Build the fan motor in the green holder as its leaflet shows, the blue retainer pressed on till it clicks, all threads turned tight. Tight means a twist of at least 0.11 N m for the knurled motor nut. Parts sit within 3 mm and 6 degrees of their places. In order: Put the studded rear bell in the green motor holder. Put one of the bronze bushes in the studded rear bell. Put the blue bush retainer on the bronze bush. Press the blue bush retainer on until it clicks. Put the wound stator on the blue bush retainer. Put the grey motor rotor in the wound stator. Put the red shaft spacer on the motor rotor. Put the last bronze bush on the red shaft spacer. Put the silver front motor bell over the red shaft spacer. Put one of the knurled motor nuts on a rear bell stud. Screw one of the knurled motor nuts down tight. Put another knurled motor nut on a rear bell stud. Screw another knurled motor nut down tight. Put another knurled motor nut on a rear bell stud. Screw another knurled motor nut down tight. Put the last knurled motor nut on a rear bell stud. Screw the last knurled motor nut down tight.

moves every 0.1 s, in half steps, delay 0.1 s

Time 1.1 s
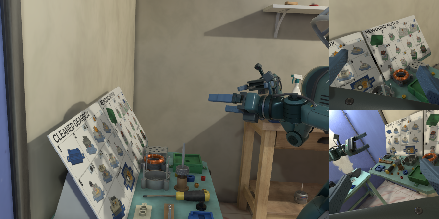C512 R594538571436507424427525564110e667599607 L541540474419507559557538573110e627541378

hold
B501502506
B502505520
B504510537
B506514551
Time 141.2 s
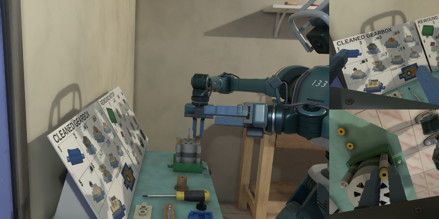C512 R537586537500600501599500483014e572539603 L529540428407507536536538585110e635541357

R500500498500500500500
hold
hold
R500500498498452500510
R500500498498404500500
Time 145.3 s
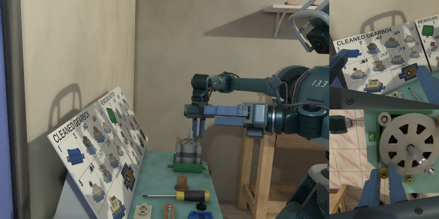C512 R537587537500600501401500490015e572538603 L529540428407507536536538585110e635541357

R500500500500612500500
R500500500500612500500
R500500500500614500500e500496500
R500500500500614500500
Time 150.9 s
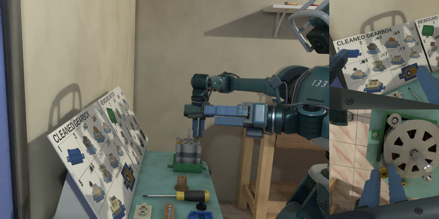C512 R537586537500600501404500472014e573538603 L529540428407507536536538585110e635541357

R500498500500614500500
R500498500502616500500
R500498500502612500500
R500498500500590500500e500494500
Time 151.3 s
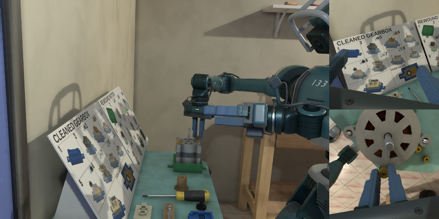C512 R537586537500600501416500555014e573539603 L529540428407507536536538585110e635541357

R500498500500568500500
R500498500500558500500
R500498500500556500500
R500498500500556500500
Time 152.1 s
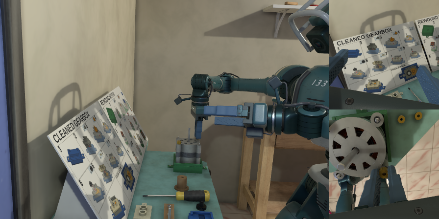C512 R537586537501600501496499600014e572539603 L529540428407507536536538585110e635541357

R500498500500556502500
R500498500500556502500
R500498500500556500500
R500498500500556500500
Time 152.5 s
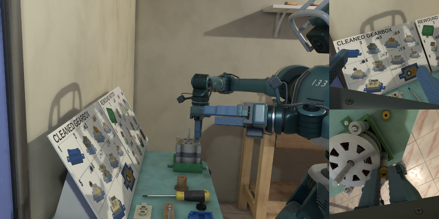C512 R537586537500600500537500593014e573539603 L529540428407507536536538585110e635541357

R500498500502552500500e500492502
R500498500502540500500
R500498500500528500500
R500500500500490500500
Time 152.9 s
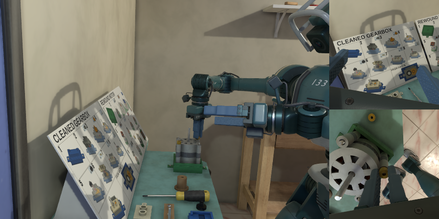C512 R537586537500600501566499575014e572539603 L529540428407507536536538585110e635540357

hold
R500500500500490500500
hold
hold
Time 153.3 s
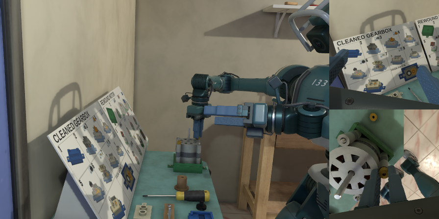C512 R537586537500600501561499579014e573539603 L529540428407507536536538585110e635540357

R500500500500512500500
R500500500500524500500
R500500500500524500500
R500500500500516500500
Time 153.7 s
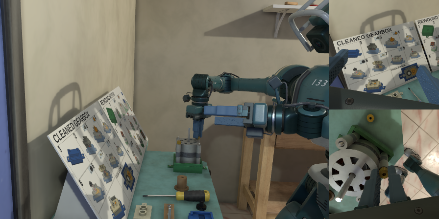C512 R537586537500600501569499573014e573539603 L529540428407507536536538585110e635540357

R500500500500510500500
R500500500500506500500
hold
hold
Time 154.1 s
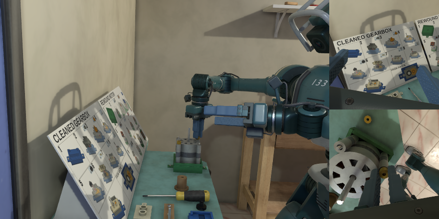C512 R537586537500600501573500569014e573539603 L529540428407507536536538585110e635540357

R500500500500502500511
hold
hold
hold
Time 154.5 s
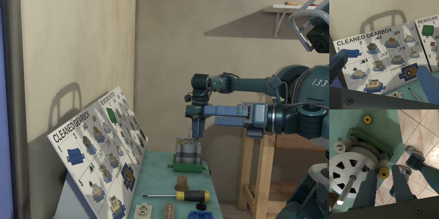C512 R537586537500600501573500568025e573539603 L529540428407507536536538585110e635540357

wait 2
R500480500500492500500
R498464504500480500503
R484474520500456500500
R466494542500432500500
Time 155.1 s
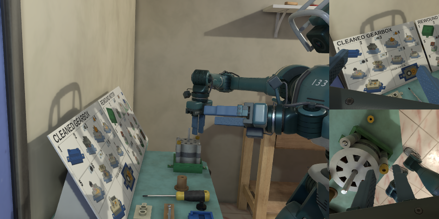C512 R536582538500600501565500576028e572537603 L529540428407507536536538585110e635540357

R454512556500418500500
R450522562500414500500
R452532558500414500500
R458540550500414500503
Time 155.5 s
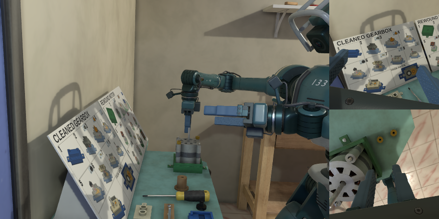C512 R526585550500600501510499600028e575538606 L529540428407507536536538585110e635540357

R468550540500414502500
R476558528500414502500e506510504
R486564516500420502500
R494562508500428500500
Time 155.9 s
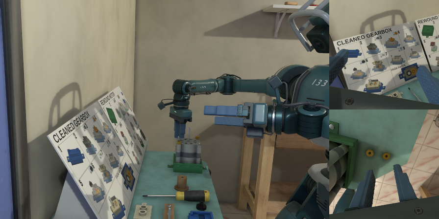C512 R519596558500600501448499586031e577541607 L529540428407507536536538585110e635540357

R498550504500446500500
R498532500500466500500
R500516500500484500500
hold
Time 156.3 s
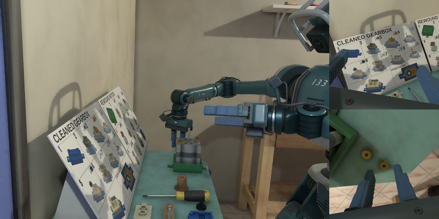C512 R519606558501600501422500562031e577544606 L529540428407507536536538585110e635540357

hold
hold
R500518500500500502500
R500536500
R500538500
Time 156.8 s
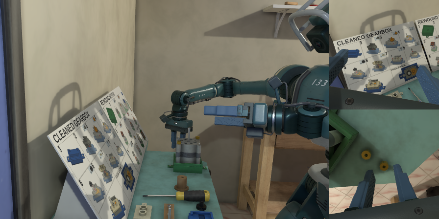C512 R519606558500600501421500562031e577545606 L529540428407507536536538585110e635540357

R500526498
R500514500
R500504500
hold
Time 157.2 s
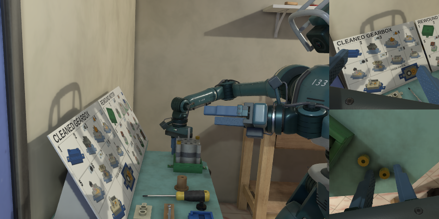C512 R519614558500600501421499562031e577547606 L529540428407507536536538585110e635540357

hold
R500500500500500500477
hold
hold
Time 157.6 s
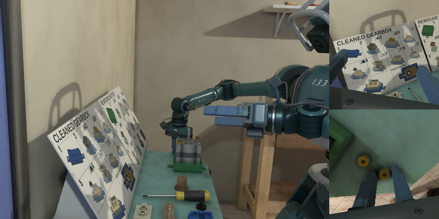C512 R519614558500600501421499562020e577547606 L529540428407507536536538585110e635540357

hold
R500496500500498500500
R500480500500490500500
R500458500500478500500
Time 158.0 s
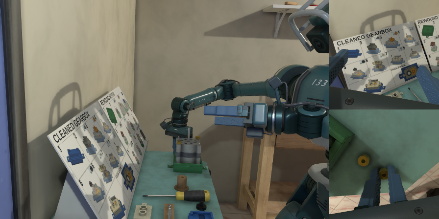C512 R519613558500600501420499560014e577547606 L529540428407507536536538585110e635540357

R500438500500452500500
R500424498500426500500
R500422488500414500500
R498426476500410498500
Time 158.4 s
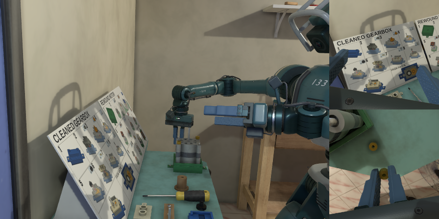C512 R519601558499600501405499530014e577542607 L529540428407507536536538585110e635540357

R498434460500408498500e474470480
R496442446500408500500
R496448436500408500500
R496454434500410500500
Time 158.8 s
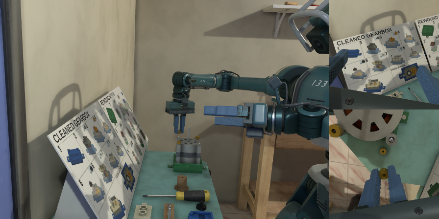C512 R519585548500600500411500455014e572537603 L529540428407507536536538585110e635541357

R496476448500416500500
R498500464500424500500
R500518480500444500500
R500522492500462500500
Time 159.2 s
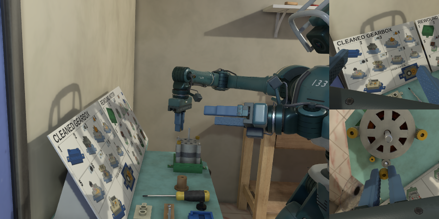C512 R518581538500600501452501412014e566535596 L529540428407507536536538585110e635541357

R500514500500482500500
hold
R500502500500500500500
hold
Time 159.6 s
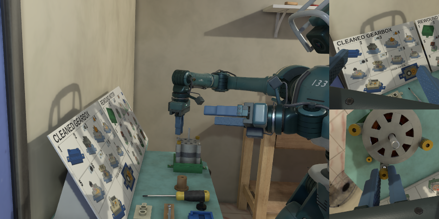C512 R518584538500600501463501407014e566536596 L529540428407507536536538585110e635541357

hold
R500504500
R498508500
R498512500
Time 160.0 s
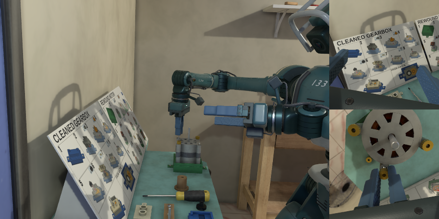C512 R518584538500600501463501407014e566536595 L529540428407507536536538585110e635541357

R500512500
R500510500
hold
R500502500
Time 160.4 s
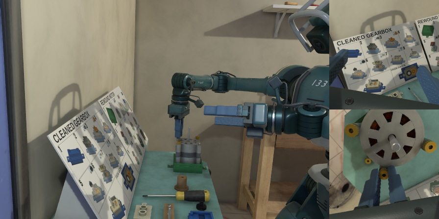C512 R518586538500600501463501407014e566537595 L529540428407507536536538585110e635541357

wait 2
R500502500500546500500
R500502500500594500500
R500502500500612500500
R500502500500614500500
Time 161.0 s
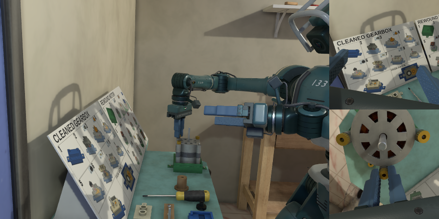C512 R518586538500600501434501425014e566538595 L529540428407507536536538585110e635541357

R500502500500614500500e500496500
R500502500500614500500
R500502500500612500500
R500502500500612500500
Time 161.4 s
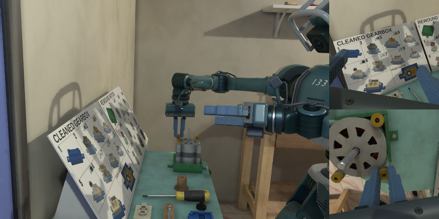C512 R518586538500600500400500501014e566537596 L529540428407507536536538585110e635540357

R500502500500612500500
R500502500500612498500
R500502500500614498500
R500502500500614500500
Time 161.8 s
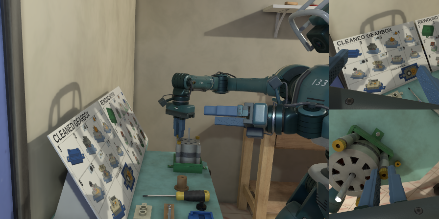C512 R518587538500600501434499575014e566538595 L529540428407507536536538585110e635540357

R500502500500614500500
R500502500500612500500
R500502500500612500500e498496498
R500502500500612498500
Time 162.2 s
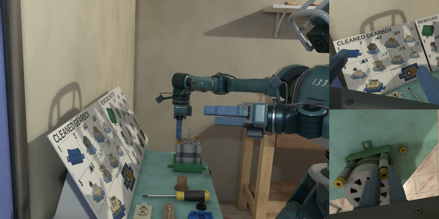C512 R518587538499600501514500599014e566539595 L529540428407507536536538585110e635540357

R500502500500614498500
R500502500500614500500
R500502500500614500500
R500502500500612498500
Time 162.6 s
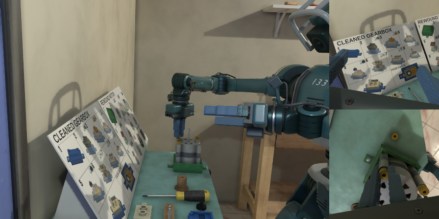C512 R518587538500600500584500554014e566539595 L529540428407507536536538585110e635540357

R500502500500612498500
R500502500500604500500
R500502500500566500500
R500502500500524500500
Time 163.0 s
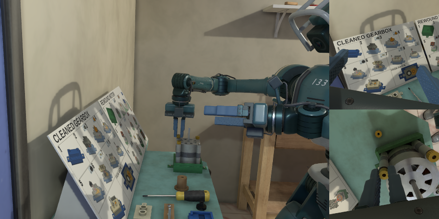C512 R518587538500600501597501475014e566541595 L529540428407507536536538585110e635540357

hold
hold
R500502500500450500510
R500502500500400500500
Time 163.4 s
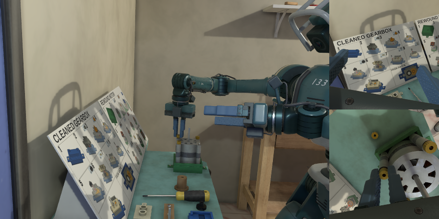C512 R518587538500600500593501464014e566541595 L529540428407507536536538585110e635540357

R500502500500382500500e500490502
R500498500500382500500
R500498500500384500500
R500500500500384500500
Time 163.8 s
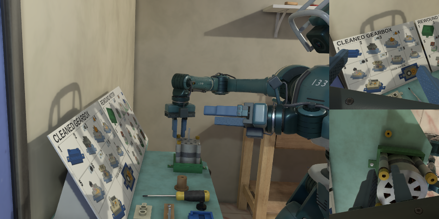C512 R518587538500600501590500543024e566539595 L529540428407507536536538585110e635541357

R500500500500382500500
R500500500500382502500
R500500500500382502500
R500500500500384500500
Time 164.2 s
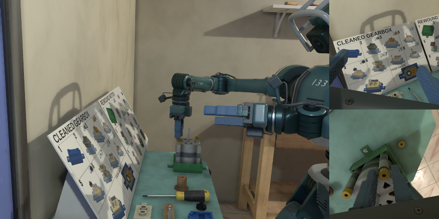C512 R518587538500600501524499597024e566539595 L529540428407507536536538585110e635541357

R498500500500382500500
R500500500500382500500e502492504
R500500500500382500500
R500498500500384500500
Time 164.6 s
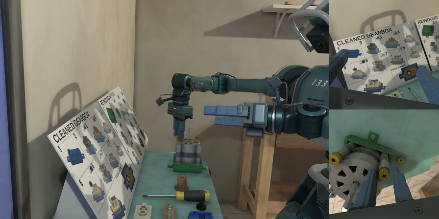C512 R518587538500600501440499580024e566538595 L529540428407507536536538585110e635541357

R500500500500384500500
R500500500500382500500
R500500500500384500500
R500500500500384500500
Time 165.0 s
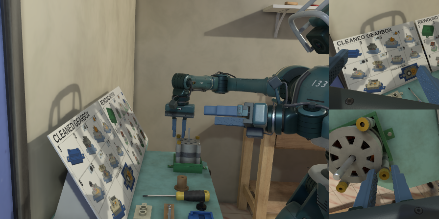C512 R518587538500600501400500504024e566538595 L529540428407507536536538585110e635541357

R500500500500384500500e500494500
R500500500500382500500
R500500500500382500500
R500500500500384500500
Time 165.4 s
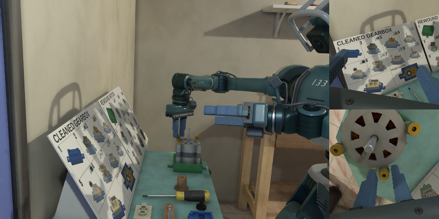C512 R518587538500600501434500425024e566537595 L529540428407507536536538585110e635540357

R500500500500384500500
R500500500500382500500
R500500500500382500500
R500500500500400500484e498492498
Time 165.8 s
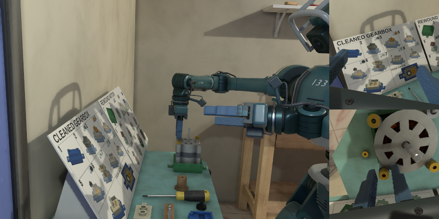C512 R518587538500600501516501401024e566537596 L529540428407507536536538585110e635541357

R500500500500482500500
R498500500500568500500
R500500500500608500500
R500500500500618500500
